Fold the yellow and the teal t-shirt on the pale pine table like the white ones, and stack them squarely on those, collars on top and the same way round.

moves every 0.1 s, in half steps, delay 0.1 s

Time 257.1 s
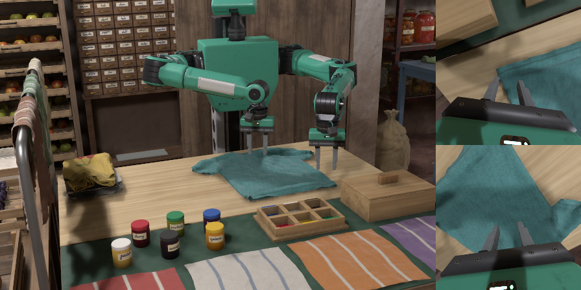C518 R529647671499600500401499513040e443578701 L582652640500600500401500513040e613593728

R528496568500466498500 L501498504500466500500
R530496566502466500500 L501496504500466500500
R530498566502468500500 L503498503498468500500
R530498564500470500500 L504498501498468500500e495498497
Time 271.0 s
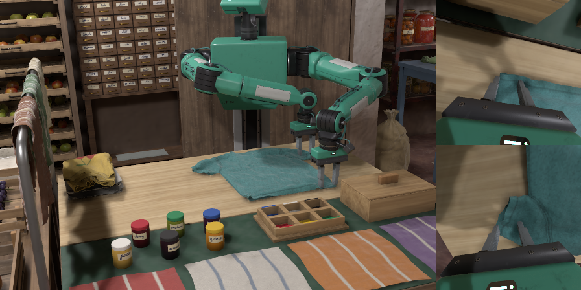C518 R577667715501600500405501468031e487591718 L584667639500600500405499468039e637599714

R480502496500500500490 L482504496500500498490
R477504493500500500490 L480504496500500498490
R483504494500500500490 L482504496500500500490
R490504500500500502490 L492504500500500500490
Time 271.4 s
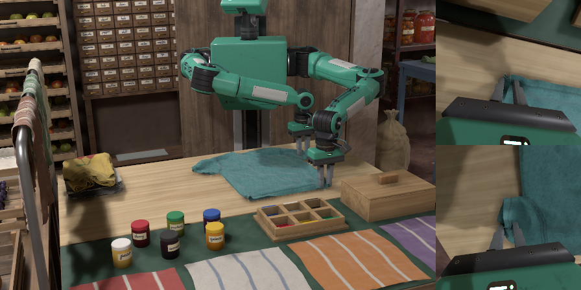C518 R574667714501600500405501468014e484591717 L581667638500600500405500468018e634599713

R496504501500500502493 L498504502500500500491
R498502502500500500494 L502504502500500498495
L500502502500500498495
R498504502
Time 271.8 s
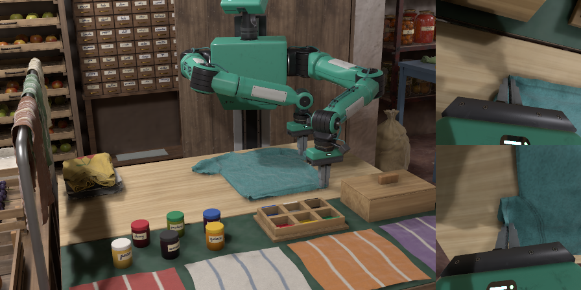C518 R574667714501600500405501468004e484590717 L580667638500600500405500468004e634599713

L500504502500500500500
hold
L500504502500500500490
hold
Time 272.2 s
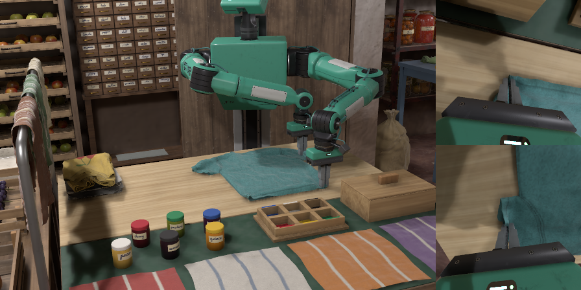C518 R574667714501600500405501468004e484590717 L580667638500600500405500468004e634599713

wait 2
R494492501 L500498502500500498500
R490478500502500498500 L498494502501500496500
R486468497 L496490501501500496500
R484462498 L494484501501500496500
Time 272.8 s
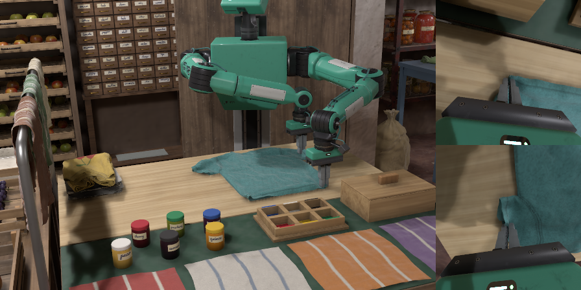C518 R572663713502600501405502468004e481589717 L580666638501600500405501468004e633599712

R480458498501500496500 L494482501501500496500
R476458497 L494482501501500494500
R471456493503500497500 L490482500501500494500
R467456492503500495500 L488482499501500494500
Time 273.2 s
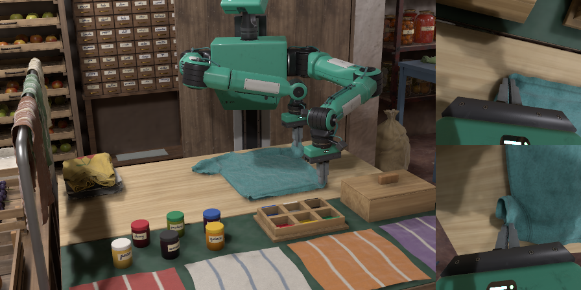C518 R567654712504600502405504468004e475584717 L579663637505600502405505468004e631597711

R461458491501500494500 L490482498501500494500
R455460490501500494500 L488482497501500494500
R449464488503500495500 L486484499503500495500
R446470486503500495500 L484488498502500492500
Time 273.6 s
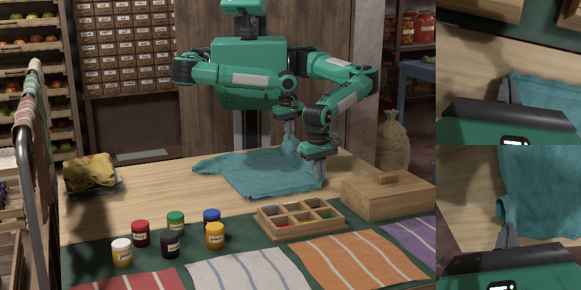C518 R559646710508600503406509468004e463582717 L576660636508600503406509468004e627596709

R442476483501500494500 L482490498502500492500
R440484484501500494500 L484490496502500492500
R440492484503500495500 L482492496501500494500
R440500486503500495500 L484496496501500494500
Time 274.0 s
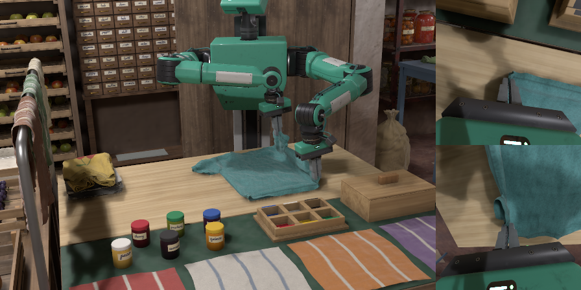C518 R548643706512599504406513468004e453581718 L574658635513599505406514468004e622595708

R442506485501500494500 L484498498501500494500
R446512486501500494500 L484500498501500494500
R450520487501500494500 L484502498501500494500
R453526489501500494500e454524514 L488506497501500494500
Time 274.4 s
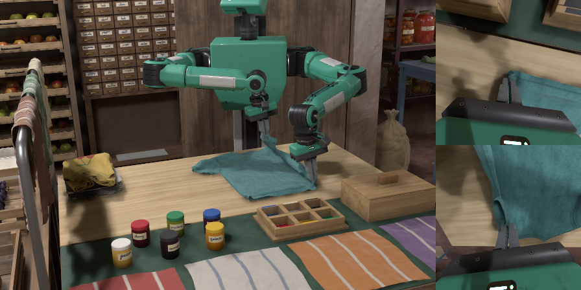C518 R535646702517598506407518468004e437586721 L570659634517598506407518468004e615595706

R457530492503500495500e460522513 L490506500501500494500
R463532492503500495500 L490506500501500494500
R471532493501500496500 L492508500501500494500
R475532494501500496500 L494510501501500494500
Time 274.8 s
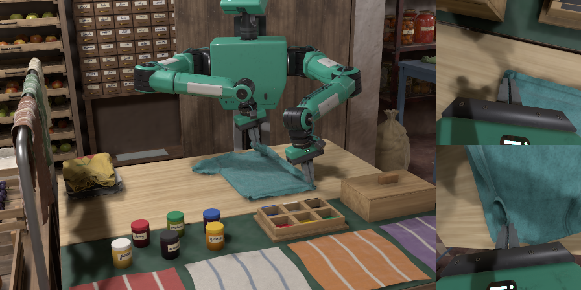C518 R528652700520598508408522469004e430589724 L568660634521598507408522468004e611595705

R480530498501500496500 L496508501
R484530498501500496500 L496506501501500496500
R488526499501500496500 L498506502501500496500
R490522500 L498504502501500496500
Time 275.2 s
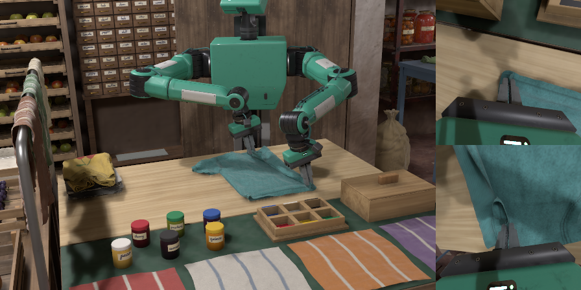C518 R524659699523597509408525469004e425595726 L567663633524597508409525469004e607597704

R494512501500500498500 L500502502
hold
hold
hold
hold
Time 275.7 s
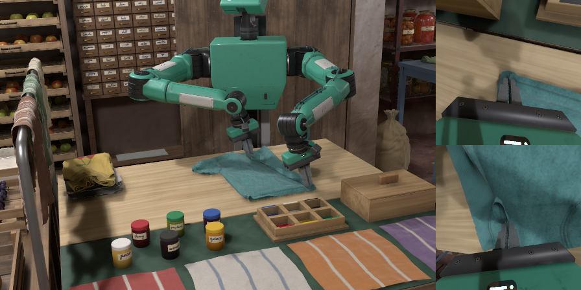C518 R523661699524597509409526469004e424596726 L567663633525596509409526469004e606597704

hold
R502500502 L502498502
hold
hold
L502498502
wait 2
R502496502495500513536 L502496502495502513536
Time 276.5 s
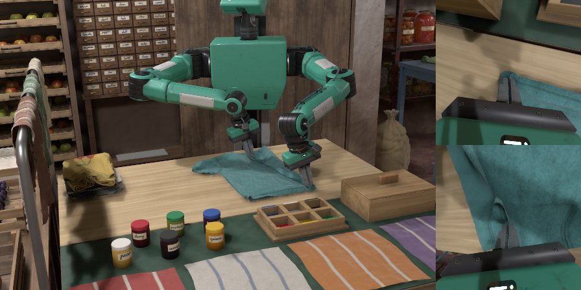C518 R523661699524597509408526469004e424596726 L567663633525597509409526469004e606597704

R503494503490500524500 L502494502492502525500e551500510
R507492504489500530500 L503494503491500533500
R503494503489500532500 L500494502489500532500
R500498502489500530500 L495496503489500532500
